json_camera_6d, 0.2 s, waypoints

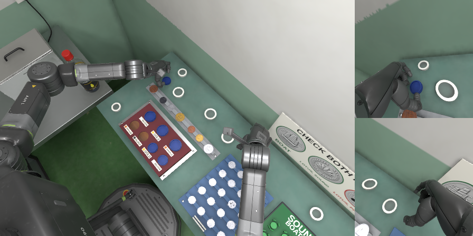R 252 72 849, -9 24 97, 65 -72 24, 48, tips 15 4 124, 15 90 124, 6 43 74, -10 40 66, -21 39 59. L -49 -180 1057, 32 45 83, -35 87 -34, 31, tips 16 -15 109, 15 -78 110, 6 -43 74, -10 -40 66, -22 -39 59. Base. Camera 911, -9 -39 -92
{"right": {"position": [0.252, 0.072, 0.849], "rotation": [-0.757, -0.647, 0.088, 0.647, -0.723, 0.243], "gripper": 0.048, "thumb": [0.015, 0.004, 0.124], "index": [0.015, 0.090, 0.124], "middle": [0.006, 0.043, 0.074], "ring": [-0.010, 0.040, 0.066], "little": [-0.021, 0.039, 0.059]}, "left": {"position": [-0.049, -0.180, 1.057], "rotation": [0.881, 0.178, -0.439, -0.346, 0.874, -0.340], "gripper": 0.031, "thumb": [0.016, -0.015, 0.109], "index": [0.015, -0.078, 0.110], "middle": [0.006, -0.043, 0.074], "ring": [-0.010, -0.040, 0.066], "little": [-0.022, -0.039, 0.059]}, "base": [0.000, 0.000, 0.000]}

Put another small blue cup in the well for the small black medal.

{"right": {"position": [0.252, 0.072, 0.849], "rotation": [-0.757, -0.647, 0.088, 0.647, -0.723, 0.244], "gripper": 0.048, "thumb": [0.015, 0.004, 0.123], "index": [0.015, 0.090, 0.124], "middle": [0.006, 0.043, 0.074], "ring": [-0.010, 0.040, 0.066], "little": [-0.021, 0.039, 0.059]}, "left": {"position": [-0.047, -0.172, 1.074], "rotation": [0.881, 0.178, -0.438, -0.346, 0.874, -0.341], "gripper": 0.027, "thumb": [0.016, -0.018, 0.107], "index": [0.016, -0.075, 0.108], "middle": [0.006, -0.043, 0.074], "ring": [-0.010, -0.040, 0.066], "little": [-0.021, -0.039, 0.059]}, "base": [0.000, 0.000, 0.000]}
